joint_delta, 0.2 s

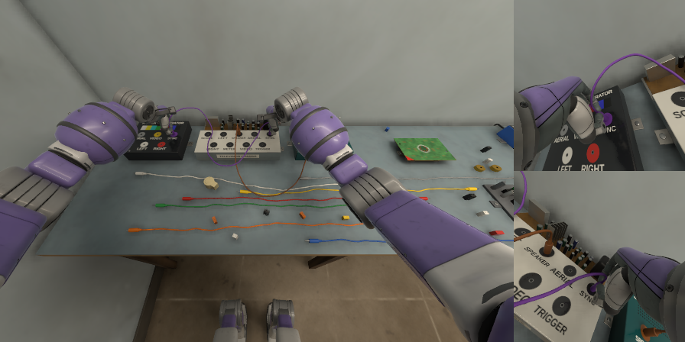R joints 70 10 -39 68 18 -64 25, 664 -56 869, 7 2 -100, 98 16 7, 0, tips 17 36 104, 19 55 106, 6 43 70, -10 41 62. L joints 74 41 -49 69 34 -57 41, 661 335 871, 7 1 -100, -96 -28 -7, 0, tips 18 -36 106, 19 -55 108, 7 -44 65, -10 -41 57. Torso joints 451. Base. Head 0 55. Camera 147 -1 1325, 58 0 -82, 0 -100 0

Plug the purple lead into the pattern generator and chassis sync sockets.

R499498497492499500499500t502508497i502490497m500501499r500501499 L498494496486501503495500t503477484i505523483m500500499r500500499 T499 B500500500
